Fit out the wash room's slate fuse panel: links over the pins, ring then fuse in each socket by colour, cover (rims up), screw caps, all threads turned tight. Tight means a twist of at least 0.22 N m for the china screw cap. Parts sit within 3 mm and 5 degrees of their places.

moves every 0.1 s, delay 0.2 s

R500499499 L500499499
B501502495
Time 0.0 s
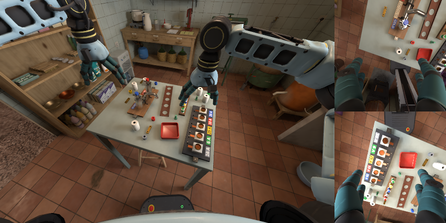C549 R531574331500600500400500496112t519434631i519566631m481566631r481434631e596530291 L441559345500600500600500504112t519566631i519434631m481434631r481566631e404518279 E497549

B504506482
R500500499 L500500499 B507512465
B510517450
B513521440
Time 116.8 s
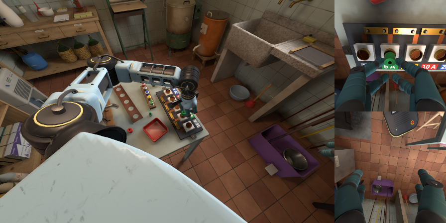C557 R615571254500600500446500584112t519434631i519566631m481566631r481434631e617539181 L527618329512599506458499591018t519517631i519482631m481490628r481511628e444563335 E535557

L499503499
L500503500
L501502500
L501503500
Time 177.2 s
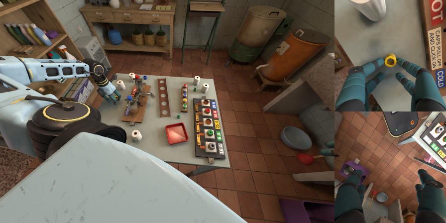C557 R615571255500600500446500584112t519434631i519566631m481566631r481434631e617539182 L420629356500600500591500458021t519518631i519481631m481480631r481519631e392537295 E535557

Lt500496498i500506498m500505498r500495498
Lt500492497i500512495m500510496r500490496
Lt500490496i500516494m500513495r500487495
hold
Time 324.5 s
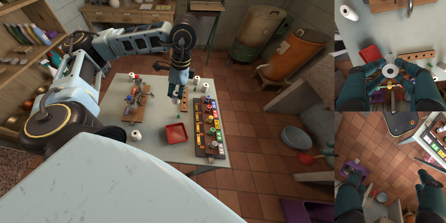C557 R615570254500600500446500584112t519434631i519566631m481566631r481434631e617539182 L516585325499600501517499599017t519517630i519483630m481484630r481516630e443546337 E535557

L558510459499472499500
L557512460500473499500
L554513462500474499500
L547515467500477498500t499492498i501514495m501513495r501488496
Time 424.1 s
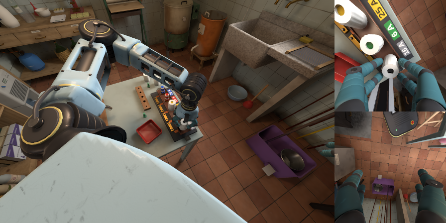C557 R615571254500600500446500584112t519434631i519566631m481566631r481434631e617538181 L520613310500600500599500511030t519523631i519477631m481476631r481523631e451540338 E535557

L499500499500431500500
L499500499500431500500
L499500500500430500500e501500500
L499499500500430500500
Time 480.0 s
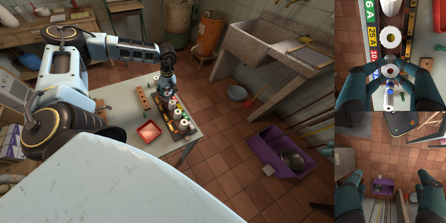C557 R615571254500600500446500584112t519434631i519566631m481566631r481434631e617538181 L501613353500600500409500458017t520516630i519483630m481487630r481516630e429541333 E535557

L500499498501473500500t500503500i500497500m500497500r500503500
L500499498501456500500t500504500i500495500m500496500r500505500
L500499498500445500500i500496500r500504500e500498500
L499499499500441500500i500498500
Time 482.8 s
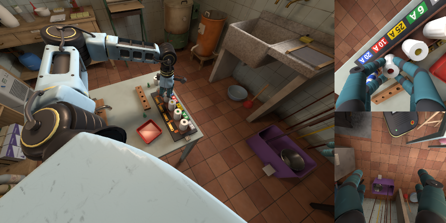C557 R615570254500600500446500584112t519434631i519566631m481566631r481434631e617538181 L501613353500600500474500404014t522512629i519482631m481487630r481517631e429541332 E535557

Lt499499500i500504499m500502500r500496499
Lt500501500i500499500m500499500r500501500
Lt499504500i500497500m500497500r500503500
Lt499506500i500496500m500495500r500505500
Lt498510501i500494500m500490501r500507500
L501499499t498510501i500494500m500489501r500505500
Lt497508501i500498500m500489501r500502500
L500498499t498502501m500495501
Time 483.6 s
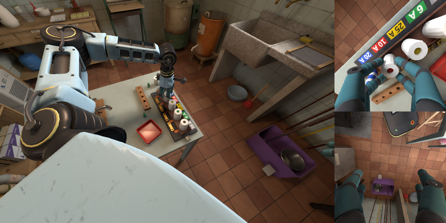C557 R615570254500600500446500584112t519434631i519566631m481566631r481434631e617538181 L501613353500600500472500404029t521522630i519476631m481479630r481523631e429541333 E535557

L499494500500498500500m500500501
L498487501500494500500i500501500m500502500e499493499
L496476505500484500500
L495468510500473500500
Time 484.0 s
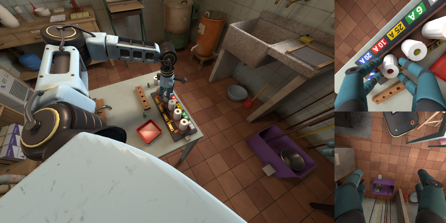C557 R615570254500600500446500584112t519434631i519566631m481566631r481434631e617538181 L501612353500600500473500404032t519524631i519476631m481475631r481524631e429540333 E535557

L493466515500459500500
L491468519500448500500
L489477522500440500500e498493498
L489486523500436500500e500494499
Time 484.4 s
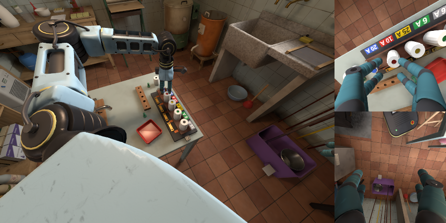C557 R615571254500600500446500584112t519434631i519566631m481566631r481434631e617538181 L499602357500600500510500400031t519524631i519476631m481476631r481524631e427537332 E535557

L489494523501434500500e502495500
L489498523501434501500
L489500523501434501500
L489502523500435501500
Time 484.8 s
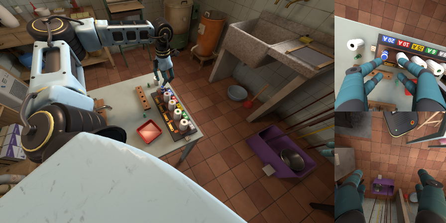C557 R615571254500600500446500584112t519434631i519566631m481566631r481434631e617538181 L495597366500600500577499436031t519524631i519476631m481476631r481524631e427536331 E535557

L489506523501435500500
L489510524501434500500
L488514524501434500500e508501504
L488516524501434500500
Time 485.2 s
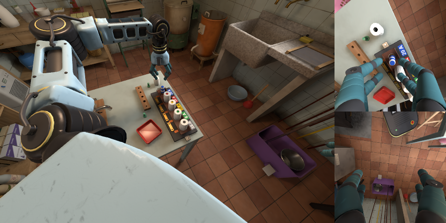C557 R615571254500600500446500584112t519434631i519566631m481566631r481434631e617538181 L492598374500600499599500511031t519524631i519476631m481476631r481524631e428537332 E535557

L488517523501435501500
L489518523501435501500
L489518523501434500500
L490519523501435500500
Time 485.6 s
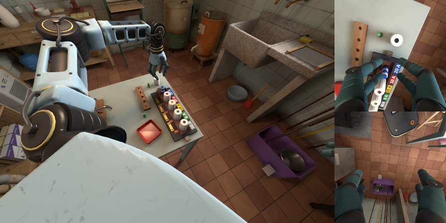C557 R615571254500600500446500584112t519434631i519566631m481566631r481434631e617538181 L488604383500600499561501579031t519524631i519476631m481476631r481524631e431538333 E535557

L490517521501440500500e515504506
L491515518501448500500
L493510513501461500500
L495506508501473500500
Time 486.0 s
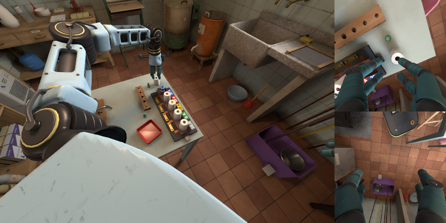C557 R615571254500600500446500584112t519434631i519566631m481566631r481434631e617538181 L484611391500600499489501599031t519524631i519476631m481476631r481524631e436540335 E535557

L497503504500485500500
hold
hold
hold
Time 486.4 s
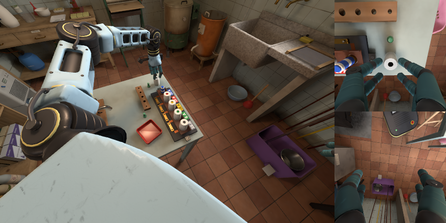C557 R615571254500600500446500584112t519434631i519566631m481566631r481434631e617538181 L483613394500600500458500591031t519524631i519476631m481476631r481524631e437540335 E535557

hold
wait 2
L500503499t500502500i500498500m500498500r500502500
L501508499
L501514498501500500500
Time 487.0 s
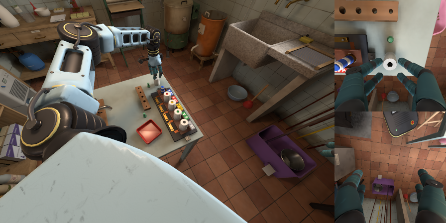C557 R615571254500600500446500584112t519434631i519566631m481566631r481434631e617538181 L483614394500600500458500591032t519524631i519476631m481476631r481524631e437541335 E535557

L500517498
L500515499
L500511499
L500506499
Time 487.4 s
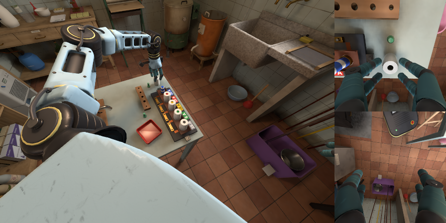C557 R615571254500600500446500584112t519434631i519566631m481566631r481434631e617538181 L483619394500600500458500591035t519526631i519474631m481474631r481525631e438543336 E535557

hold
hold
hold
Lt500494500i500506500m500506500r500494500
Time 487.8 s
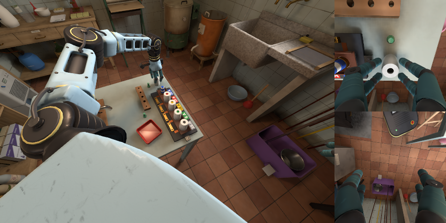C557 R615571254500600500446500584112t519434631i519566631m481566631r481434631e617538181 L483621394500600500458500591035t519525631i519475631m481474631r481525631e438543336 E535557

Lt500497500i500502500m500502500r500498500
Lt500495498i500508498m500508498r500492498
Lt500495500i500505500m500505500r500495500
hold
Li500503501m500503501r500497501
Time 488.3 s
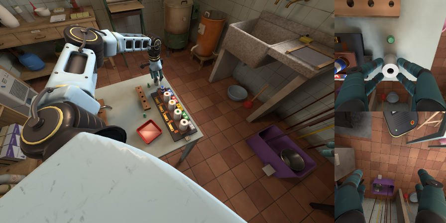C557 R615571254500600500446500584112t519434631i519566631m481566631r481434631e617538181 L483621394500600500458500591023t519520630i519481630m481481630r481519630e438543336 E535557

Lt500502500i500499500m500504500r500496500
Lt500498499i500503499m500502499r500498499
Lt500494498i500508497m500506497r500494497
Lt500491497i500512496m500511496r500489496
hold
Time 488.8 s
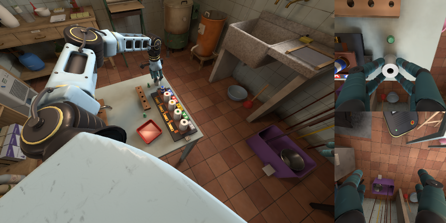C557 R615571254500600500446500584112t519434631i519566631m481566631r481434631e617538181 L483621394500600500458500591018t519517630i519483630m481484630r481516630e438543336 E535557

hold
hold
L499497499
L499493499
L499484499
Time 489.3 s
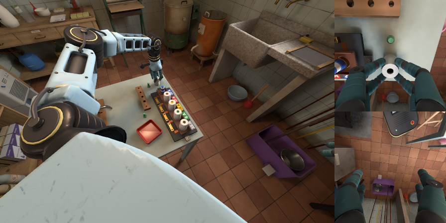C557 R615571254500600500446500584112t519434631i519566631m481566631r481434631e617538181 L483621394500600500458500591017t519516630i519483630m481484630r481516630e438543336 E535557

L500477499
L500474499
L500478498
L499485499t499493498i500512496m500511496r500489496
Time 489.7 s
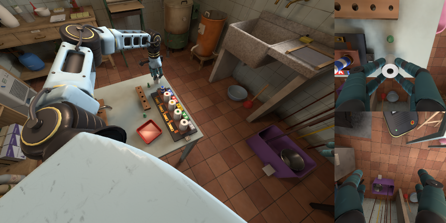C557 R615571254500600500446500584112t519434631i519566631m481566631r481434631e617538181 L483614394500600501458500591017t519516630i519483630m481484630r481516630e437541335 E535557

Lt499492498i500514495m500512495r500487495
Lt499491497i500515494m500514494r500486494
L500499499
hold
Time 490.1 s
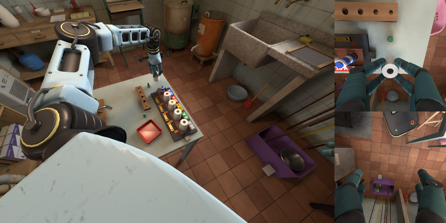C557 R615571254500600500446500584112t519434631i519566631m481566631r481434631e617538181 L483611394500600500458500591016t519516630i519483630m481485630r481515630e436540335 E535557

L500498498t500491497
L501495496500497500500
L502490492500494500500
L505482486500488500500
L507473479500482500500
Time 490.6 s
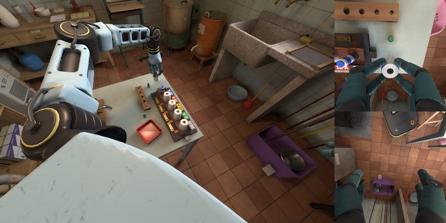C557 R615571254500600500446500584112t519434631i519566631m481566631r481434631e617538181 L484610393500600500455500589016t519516630i519483630m481485630r481515630e436539335 E535557

L510466472500475500500
L513464467500470500500e489484493
L515470462499465500500e490485493
L516479460499463500500
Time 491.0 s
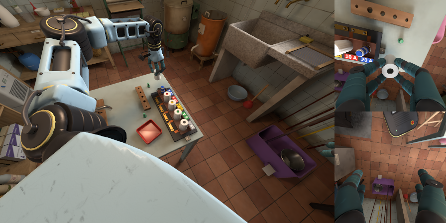C557 R615571254500600500446500584112t519434631i519566631m481566631r481434631e617538181 L487599385500600501433499574016t519516630i519483630m481485630r481515630e431535332 E535557

L515493461499464500500
L513503465499468500500
L509508473499476500500
L506509482499485500500
